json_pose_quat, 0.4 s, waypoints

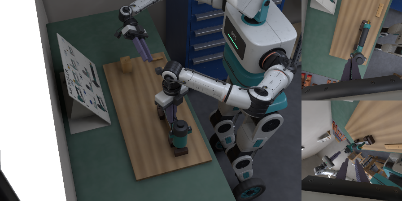R 510 -99 252, -15 94 -31, -70 -32 -63, 26. L 514 263 260, 0 0 -100, -91 -43 0, 3. Base. Camera 817 1167 1487, -16 -63 -76, -96 27 -3
{"right": {"position": [0.510, -0.099, 0.252], "rotation": [0.515, -0.763, 0.272, 0.280], "gripper": 0.026}, "left": {"position": [0.514, 0.263, 0.260], "rotation": [0.000, -0.844, 0.536, -0.001], "gripper": 0.003}, "base": [0.000, 0.000, 0.000]}

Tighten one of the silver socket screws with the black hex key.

{"left": {"position": [0.513, 0.263, 0.251], "rotation": [0.000, -0.863, 0.506, -0.001], "gripper": 0.004}}
